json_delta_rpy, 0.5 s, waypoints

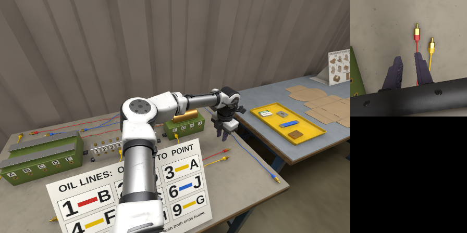R 667 -437 99, 2 -9 -100, -98 -20 0, 23. Base. Camera 250 -32 631, 74 -30 -61, -37 -93 0

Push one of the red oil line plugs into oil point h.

{"arm": {"position": {"x": -22.0, "y": -28.4, "z": -30.3}, "rotation": {"roll": 0.1, "pitch": 0.0, "yaw": -11.0}}, "base": {"forward": 0.3, "left": -0.1, "turn_left": 0.0}}
